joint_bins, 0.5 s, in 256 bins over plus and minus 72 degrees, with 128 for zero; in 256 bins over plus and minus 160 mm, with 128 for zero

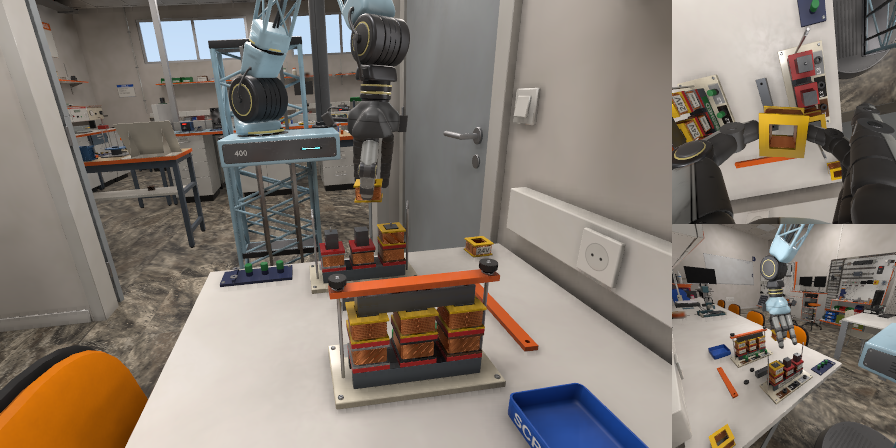R joints -48 26 -20 121 7 39 -141, 519 256 243, -2 -9 -100, -97 25 0, 50, tips 0 -39 165, 30 101 174, 0 34 165, -30 95 176. Torso joints 535. Camera 1231 133 430, -94 7 -34, 9 99 -6

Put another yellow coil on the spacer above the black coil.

128 133 136 144 126 104 111 59 128 128 128 128 128 128 128 128 128 128 128 128 129
